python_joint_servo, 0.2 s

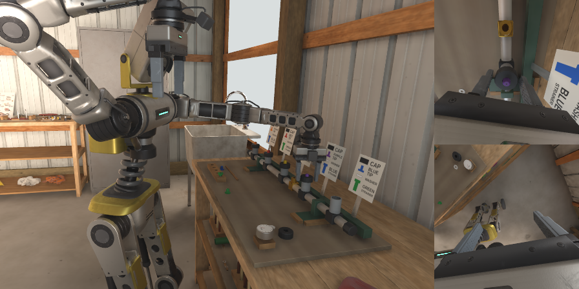R joints 17 137 17 108 -33 104 -155, 256 -312 467, 0 0 -100, 0 -100 0, 110. L joints 85 14 -85 40 85 -89 126, 610 171 133, 0 0 -100, 98 19 0, 57. Torso joints 471. Base. Camera 482 -897 499, -19 95 -23, 98 21 2
right.servo_j([0.301, 2.390, 0.302, 1.886, -0.580, 1.812, -2.697])
right.gripper.move(0.110)
left.servo_j([1.486, 0.252, -1.489, 0.697, 1.475, -1.549, 2.199])
left.gripper.move(0.057)
torso.move(0.471)
base.move(0.000, 0.000, 0.000)

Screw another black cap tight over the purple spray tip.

left.servo_j([1.486, 0.254, -1.487, 0.699, 1.475, -1.548, 2.636])
